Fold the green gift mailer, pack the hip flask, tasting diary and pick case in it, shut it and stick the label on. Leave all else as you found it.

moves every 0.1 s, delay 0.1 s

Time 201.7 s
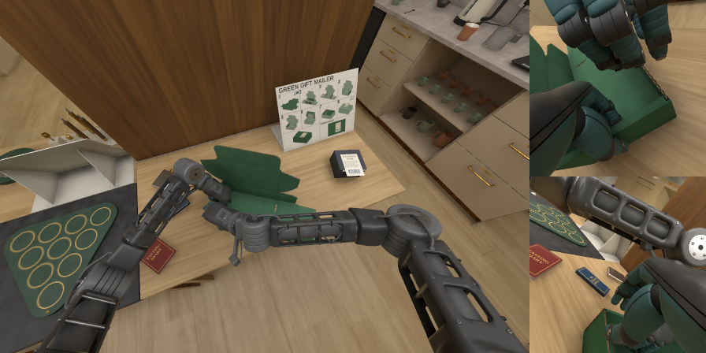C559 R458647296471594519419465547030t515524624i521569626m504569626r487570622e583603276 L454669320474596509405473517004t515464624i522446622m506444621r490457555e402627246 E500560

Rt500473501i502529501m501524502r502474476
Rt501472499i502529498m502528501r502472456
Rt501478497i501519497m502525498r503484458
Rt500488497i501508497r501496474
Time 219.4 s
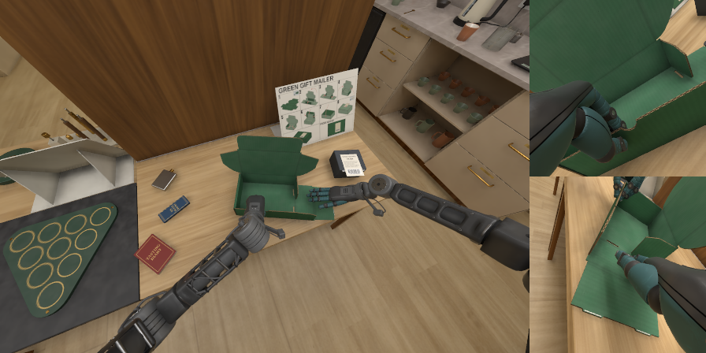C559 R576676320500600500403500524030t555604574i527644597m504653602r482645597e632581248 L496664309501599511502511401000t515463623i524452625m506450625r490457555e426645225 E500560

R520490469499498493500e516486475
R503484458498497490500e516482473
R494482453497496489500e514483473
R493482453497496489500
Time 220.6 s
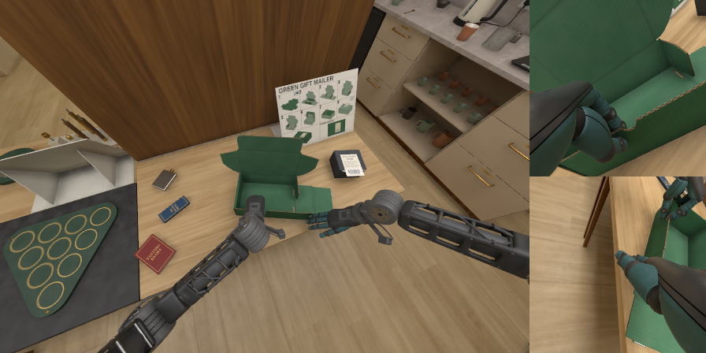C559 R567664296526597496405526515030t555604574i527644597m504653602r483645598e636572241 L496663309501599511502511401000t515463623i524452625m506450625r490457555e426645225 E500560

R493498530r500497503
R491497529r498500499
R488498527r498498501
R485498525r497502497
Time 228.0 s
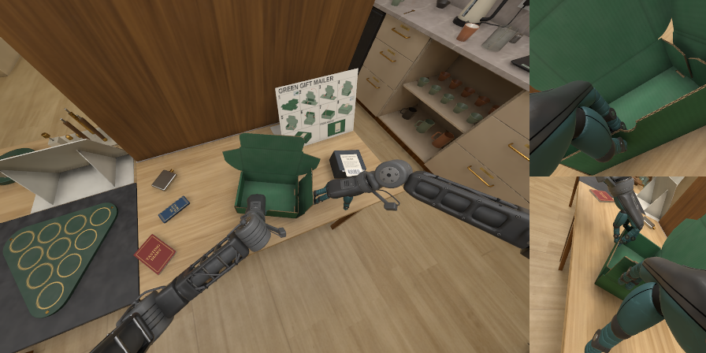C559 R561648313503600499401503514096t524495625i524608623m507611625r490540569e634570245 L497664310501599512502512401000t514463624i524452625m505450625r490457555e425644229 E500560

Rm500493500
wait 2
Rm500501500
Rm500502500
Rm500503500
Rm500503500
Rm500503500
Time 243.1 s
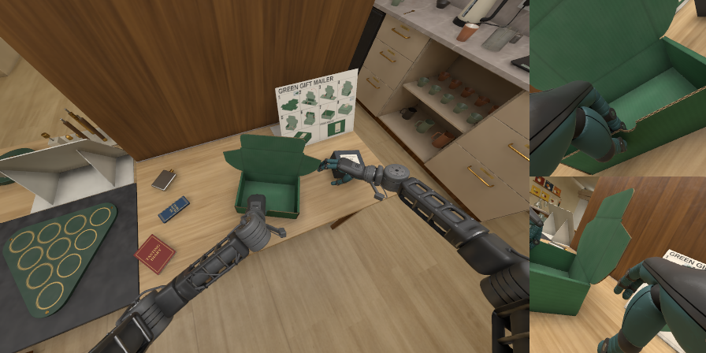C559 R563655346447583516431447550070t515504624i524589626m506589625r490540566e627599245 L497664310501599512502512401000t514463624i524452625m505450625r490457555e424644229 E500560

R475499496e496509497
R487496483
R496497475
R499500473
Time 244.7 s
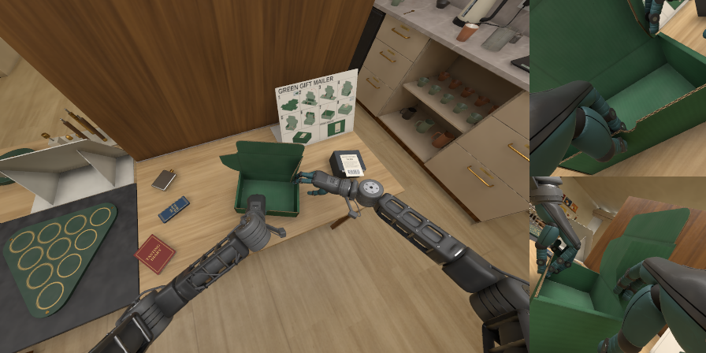C559 R538652331444579525428438533069t515504624i524589625m506587625r490540566e626607238 L497664310501599512502512401000t514463624i524453625m505451624r490457555e424644229 E500560

R501500498t500506500i499494500m501496500 L499509497t504476490i496511495m500511494
R514498495i500494500 L501505498501500500500t501491497i499504498m500504498
R528495492t500506500i500495500m500495500e510496484 L502500500502499500500t500501500i500499500m500499500
R534494490499500499500t500505500i500495500m500496500 L502499500t500503500i500498501m499497500
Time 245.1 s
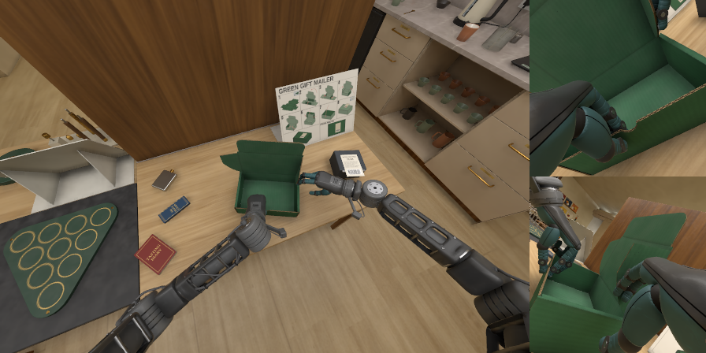C559 R542651330444579525428438532059t515509624i524583625m506583625r490540566e627607237 L497664310501599513502513401000t514464624i524451625m505450625r490457555e424644229 E500560

R530493489498500496500i500498500m500499500 L502498500t500505500i500496501m499496500
R514489489496499491500t500508500i500496500m500497500r500500498 L501490501t501513500i499482500m500486500r500502504
R499487486494499486500t501513499i500494500m500494499r500500497 L500482501t501510500i500483500m501486500r500503506
R493486485493499484500t500502500i500498500m500498500r500500501 L499478501t501503500i500488499m501490500r500502507
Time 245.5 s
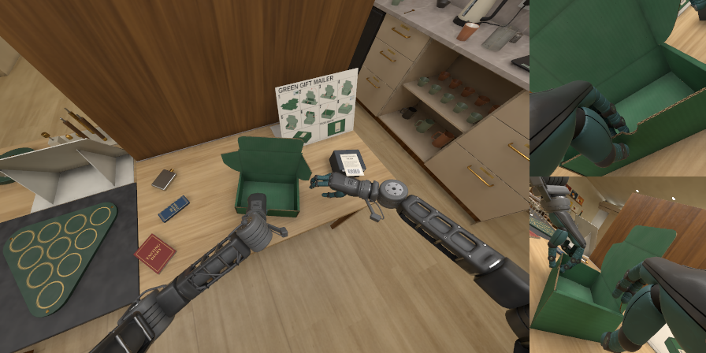C559 R551648325451585521422447534049t515516624i524580625m506580625r490540564e633600232 L498660310501599513503513401017t514473624i524441626m505440625r490458558e425644230 E500560

R490487486492500483500t500496500i500501500 L500477501501500500500r500501506
R477494491492504484500m500503501 L500469504506503500500r500500504
R462501497492507487500 L499460509511507500500m501500500r500500503
R451505501493509488500 L497455513513509500500e487492516
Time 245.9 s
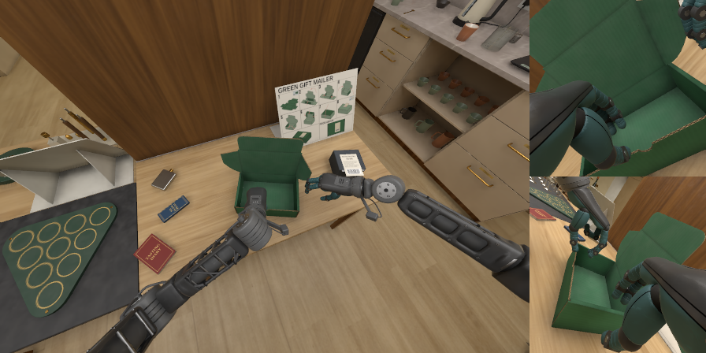C559 R542645319476596511414474543049t515515624i524579625m506579625r490540566e634590240 L498646312502598522498522402024t515473624i524434625m506434625r490459565e425642234 E500560

R448506503493510487500 L497453514513509499500e486490517
R449509508494511488500 L497453516511507499500e491490519
R451515513494511489500 L495454520508505499500
R458521513495509492500 L493455523506503499500
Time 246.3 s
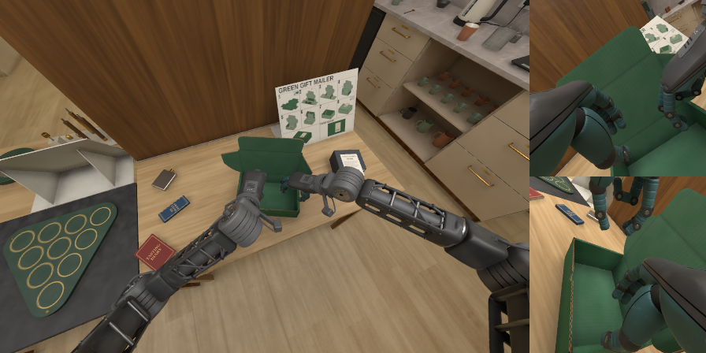C559 R523648321492600504418491556050t515515624i524579625m506580625r490540566e624593253 L497628319505593536489536408024t515473624i524434625m507434625r490459566e421638240 E500560

R467525511497506494500 L492456524505503499500
R481532506498504497500 L493457523505502499500
R491536503e485513504 L493456524505502499500
R496538502500500500500 L493456524504502499500
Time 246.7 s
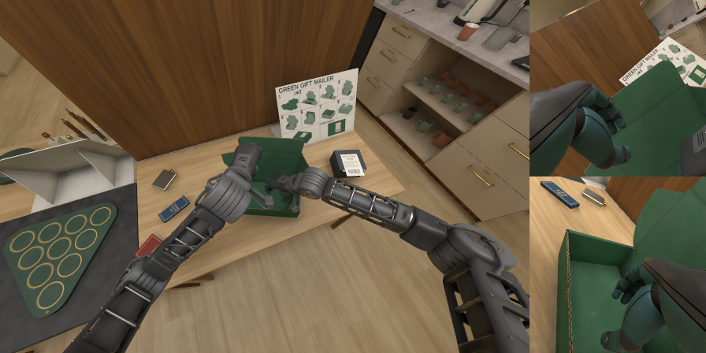C559 R511660325500600499422500563050t515515624i524579625m506580625r490540566e609601264 L493608329508590543486544411024t515473624i524434625m507434625r490459566e423633251 E500560

R497538502 L493457525504502499500
R497529502 L495473531498502500500
R499518500 L499494537491501502500e506474527
R500510501 L502510530491500502500e501481518
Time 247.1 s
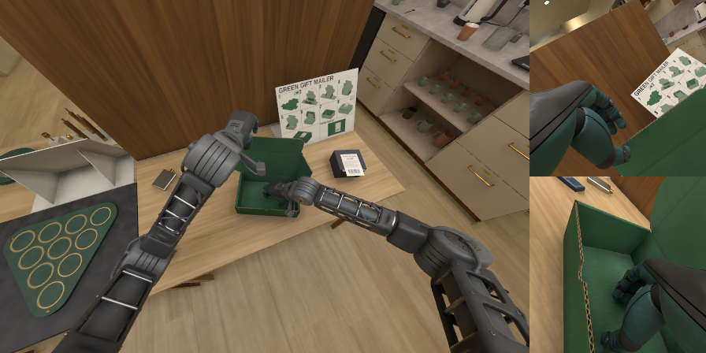C559 R510674326500600499422500563050t515515624i524579625m506580625r490540566e604607264 L491594342509590542483543411024t515473624i524434625m507434625r490459566e426624262 E500560

R501510500 L500519517495500501500e498496503
R502511498 L500526505e496508493
Ri500503501 L500527500499500500500
Rt500500501m500503501 L500519499
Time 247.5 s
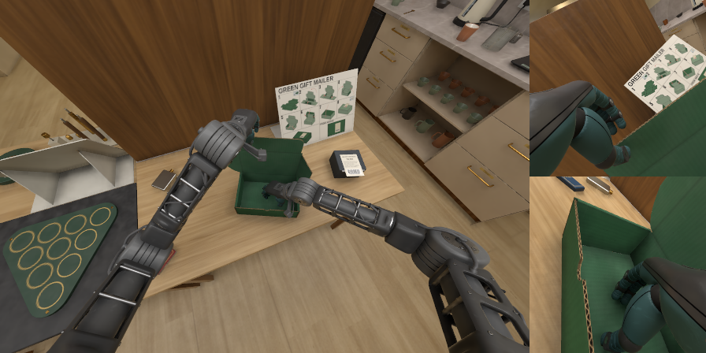C559 R509674326499600500422499562048t515514624i524577625m506577625r490540566e604607264 L491603348507593535482536409024t515473624i524433625m507434625r490459566e425621265 E500560

Ri499504501
Rm500504501
Ri499505500
R503511497i500506500m500504501
hold
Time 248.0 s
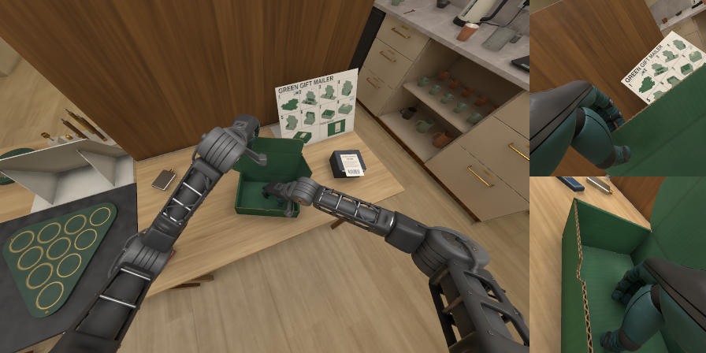C559 R509674326499600500422499562049t515514625i523578625m506578625r490540566e603607264 L491606348507593535482536408024t515473624i524433625m507434625r490459566e425623263 E500560

L499500499
Rt499500500
L499501499
Rm500504502
hold
Ri500503501
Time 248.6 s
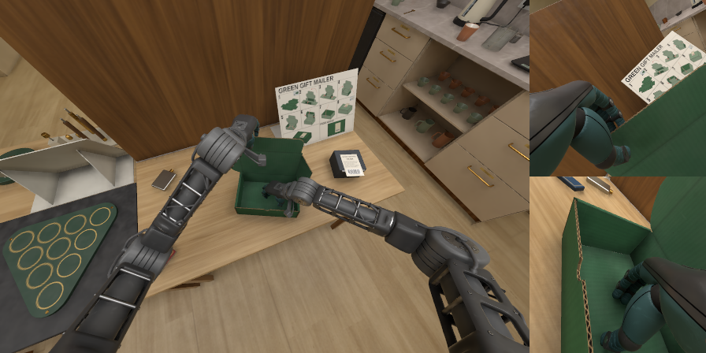C559 R509674326499600500422499562051t515514624i524581625m506578625r490540566e604607264 L491606348507593535482536408024t515473624i524433625m507434625r490459566e424623263 E500560

Rm500505502 L500500499501500500500t500496500i500504500m500504500
R503513497 L500500498
R503514497 L499501497502500499500i500504500m500504500
Rt499501500i500502500 L499501496503500499500t500497500i500504500m500504500
Rm500506501 Lt500497500i500504500m500504500
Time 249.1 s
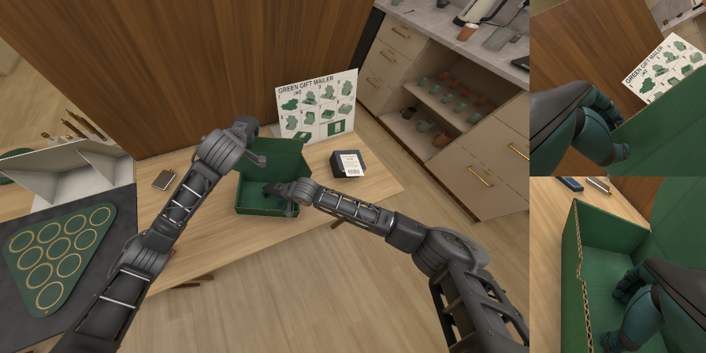C559 R509674327499600501422499562051t515514624i524580626m506578625r490540566e604608264 L491606348508592537483538409016t515469624i524438625m507438625r490459566e423624261 E500560

L500500497502500500500t500497500i500504500m500504500
Ri500502500m500507501 L499501497504500500500t500497500i500505500m500504500
L499502495506500499500t500497500i500505500m500504500
Ri500501500 L499502494508500498500t500497500i500505500m500504500
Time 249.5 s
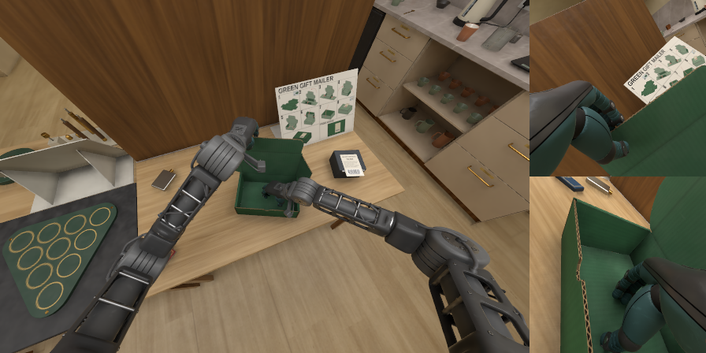C559 R509674327499600500422499562051t515514624i524580625m506579625r490540566e603608264 L491606347508591541483542411009t515466624i524442625m507442625r490459566e422625260 E500560

Rm500506502 L499503493512500497500t500497500i499505500m500504500
Rt498502500 L499504491516500497500t500496500i499501500m500504500
L499505488517500497500t500496498i499503498m500501499
L498507487517500497500t501490497i498507497m499503498r500500497
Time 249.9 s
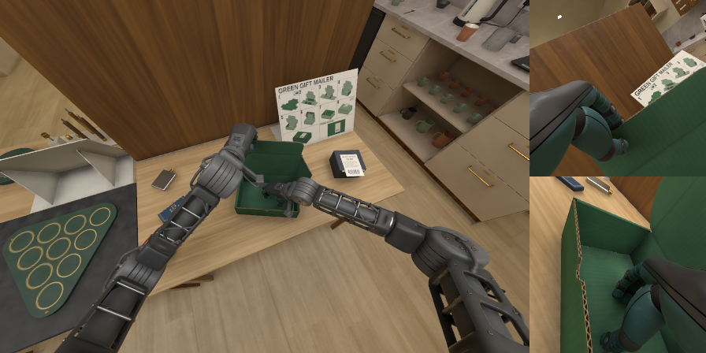C559 R509674327499600500422499562051t515514624i524580625m506579625r490540566e603608264 L491606345512582556485558420003t515464624i524445626m507447625r490459566e419630252 E500560

L498509486517500497500t502485494i498511496m499506496
Ri500500501 L498511485517500497500r500500497
L499514485517500497500t501487495i497512496r500500497e495515462
L499518485516500497500e499515461
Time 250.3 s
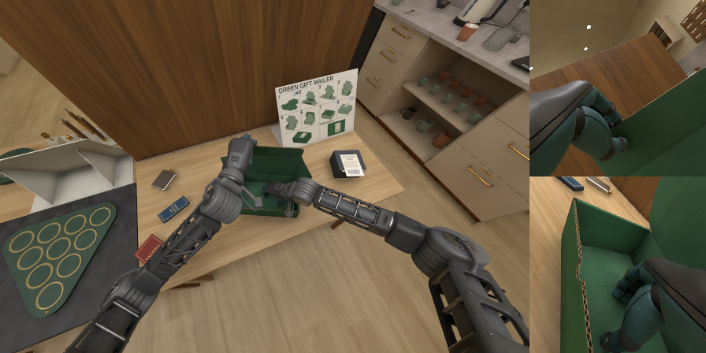C559 R509674327499600500422499563051t515514624i524580625m506579625r490540566e603608264 L490608340516564575488577437000t515461623i525444626m506447624r490459563e415637238 E500560

Rt498503501m500507502 L499522486514500497500i497513495m499507497r500500497
L500523488510500498500
Ri500501500 L500517494505501500500t501492497m500509495r500499497
Rt497504500
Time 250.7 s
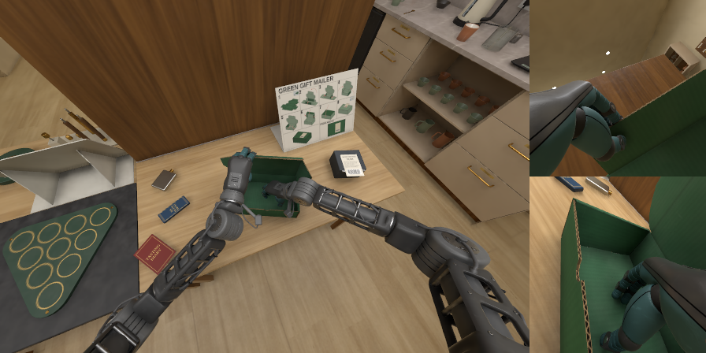C559 R509674327499600500422499563051t515514625i524580626m506580626r490540566e603607264 L490613334518545587492589456000t515458622i524445626m505446625r490459559e416643222 E500560

Ri500500499
Lr500499498
Rt497504499
Rm500506502 L501509498t501495499i498506498m499505498r500500499
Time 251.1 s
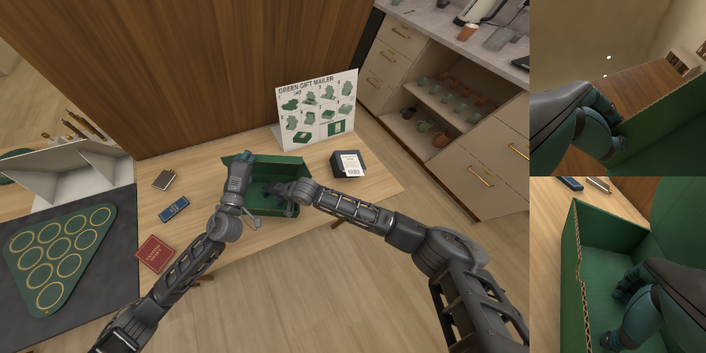C559 R509674327499600500422499563051t515514625i524579625m506580625r490540566e603608264 L490613334519544588492590456000t515459622i524446626m507447624r490458557e416644221 E500560

L501516494500500500500t500499500i500501500m500501500r500501501
Rm500506502 L500522492t500502500i500498500m500498500
Rt497505499 L500524494t500504500i500496500m500496500
L500524496t500510500i501489499m500490499r500500502
